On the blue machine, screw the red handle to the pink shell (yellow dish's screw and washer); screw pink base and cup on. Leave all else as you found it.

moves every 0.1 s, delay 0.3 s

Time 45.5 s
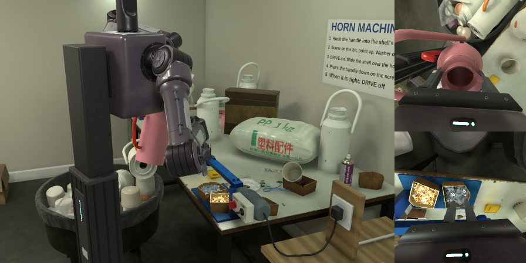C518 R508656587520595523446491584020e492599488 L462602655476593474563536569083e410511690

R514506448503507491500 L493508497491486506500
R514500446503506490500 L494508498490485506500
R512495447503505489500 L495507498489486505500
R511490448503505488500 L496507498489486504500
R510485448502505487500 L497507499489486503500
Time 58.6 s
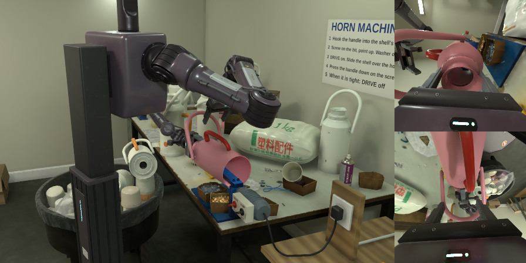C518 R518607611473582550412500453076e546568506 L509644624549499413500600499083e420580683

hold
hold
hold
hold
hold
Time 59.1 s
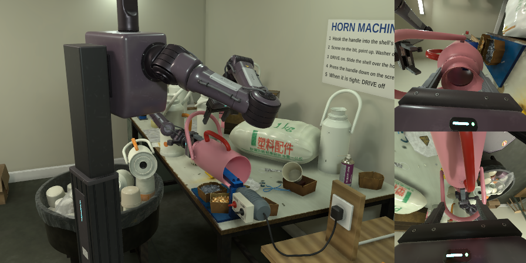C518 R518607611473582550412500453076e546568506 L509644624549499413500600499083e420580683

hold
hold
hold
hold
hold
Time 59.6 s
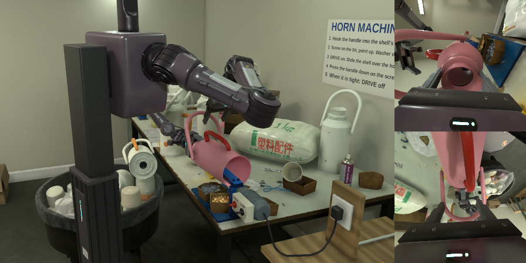C518 R518607611473582550412500453076e546568506 L509644624549499413500600499083e420580683

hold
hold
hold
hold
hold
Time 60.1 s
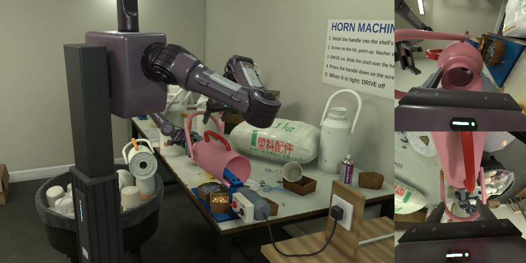C518 R518607611473582550412500453076e546568506 L509644624549499413500600499083e420580683

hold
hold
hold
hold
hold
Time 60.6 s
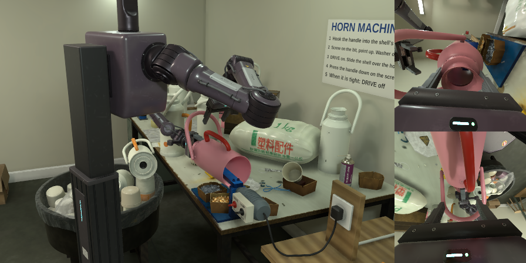C518 R518607611473582550412500453076e546568506 L509644624549499413500600499083e420580683

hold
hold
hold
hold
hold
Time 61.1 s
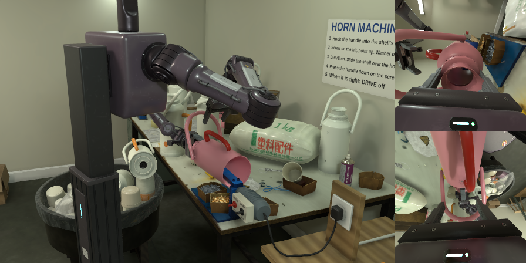C518 R518607611473582550412500453076e546568506 L509644624549499413500600499083e420580683

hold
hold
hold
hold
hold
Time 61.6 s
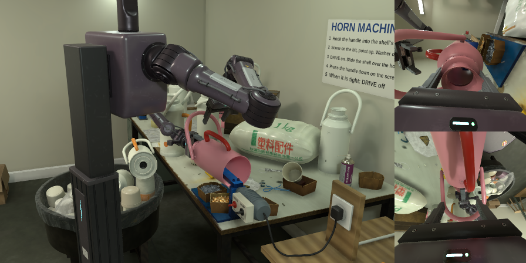C518 R518607611473582550412500453076e546568506 L509644624549499413500600499083e420580683

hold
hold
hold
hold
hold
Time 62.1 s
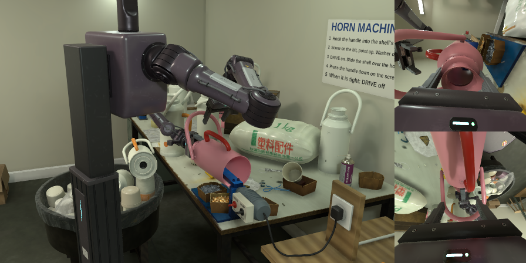C518 R518607611473582550412500453076e546568506 L509644624549499413500600499083e420580683

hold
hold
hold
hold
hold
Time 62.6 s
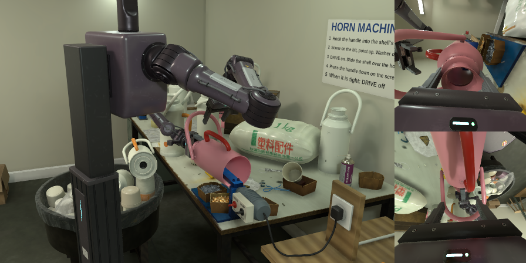C518 R518607611473582550412500453076e546568506 L509644624549499413500600499083e420580683

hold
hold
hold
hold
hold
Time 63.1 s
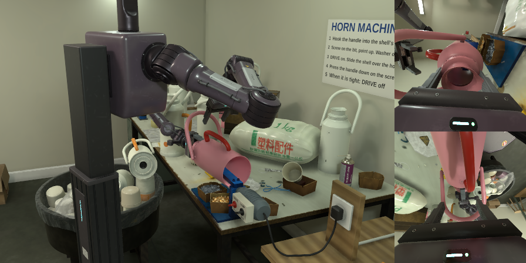C518 R518607611473582550412500453076e546568506 L509644624549499413500600499083e420580683

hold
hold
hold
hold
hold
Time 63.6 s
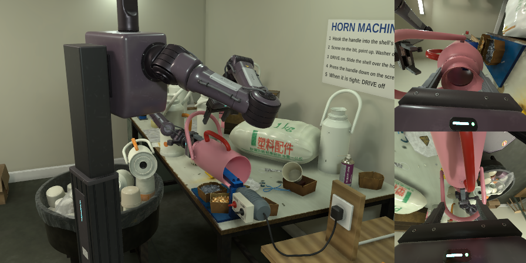C518 R518607611473582550412500453076e546568506 L509644624549499413500600499083e420580683

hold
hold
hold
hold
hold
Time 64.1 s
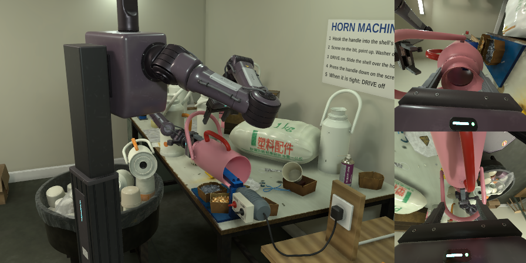C518 R518607611473582550412500453076e546568506 L509644624549499413500600499083e420580683

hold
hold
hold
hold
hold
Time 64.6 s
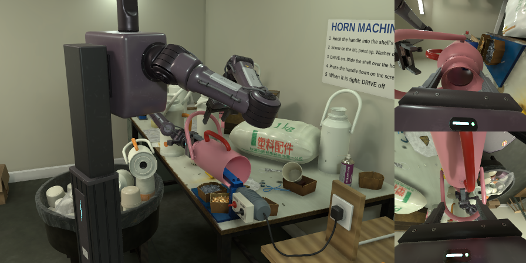C518 R518607611473582550412500453076e546568506 L509644624549499413500600499083e420580683

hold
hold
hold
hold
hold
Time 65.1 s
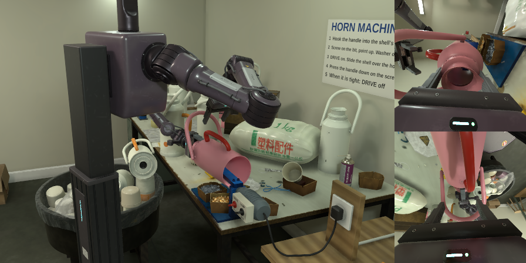C518 R518607611473582550412500453076e546568506 L509644624549499413500600499083e420580683

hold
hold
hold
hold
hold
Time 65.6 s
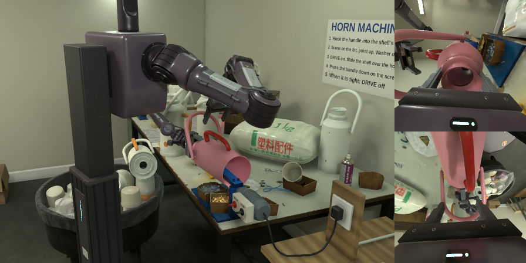C518 R518607611473582550412500453076e546568506 L509644624549499413500600499083e420580683

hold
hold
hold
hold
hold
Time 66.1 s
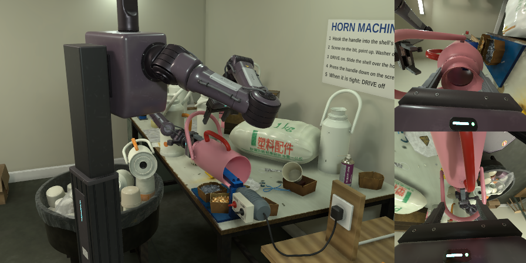C518 R518607611473582550412500453076e546568506 L509644624549499413500600499083e420580683

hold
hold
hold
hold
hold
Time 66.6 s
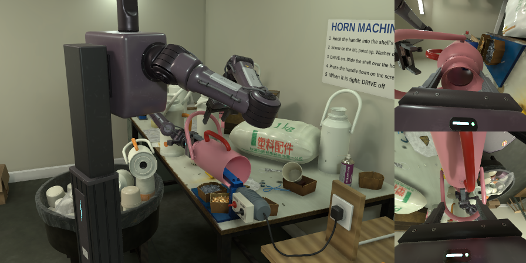C518 R518607611473582550412500453076e546568506 L509644624549499413500600499083e420580683

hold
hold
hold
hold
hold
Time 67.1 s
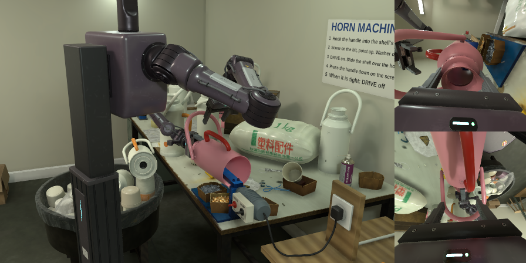C518 R518607611473582550412500453076e546568506 L509644624549499413500600499083e420580683

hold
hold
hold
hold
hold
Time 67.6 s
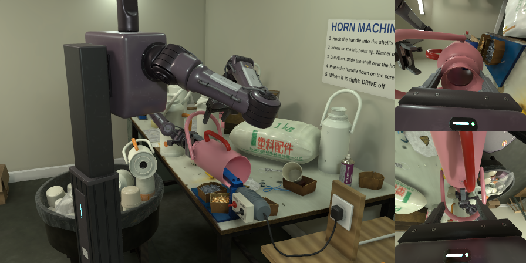C518 R518607611473582550412500453076e546568506 L509644624549499413500600499083e420580683

R496505500
R493511501
R492518501 L499498499
R492522501 L499498498
R494524500 L499498498
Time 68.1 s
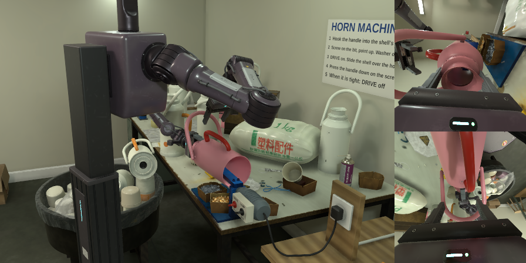C518 R518608611473582550412500453076e546568506 L509644624549499413500600499083e420580683

R496523500 L499498498
R498519499
R499514499 L499498499
R499507499 L500498498
hold
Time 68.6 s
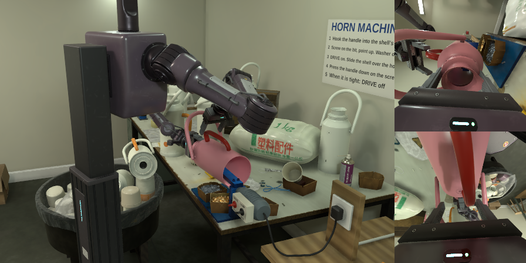C518 R515620612473582550412500453076e544572505 L509644624549499413500600499083e419580683

L499498499
R499499499500500500460
R499499500500500500460
R499499500500500500460
hold
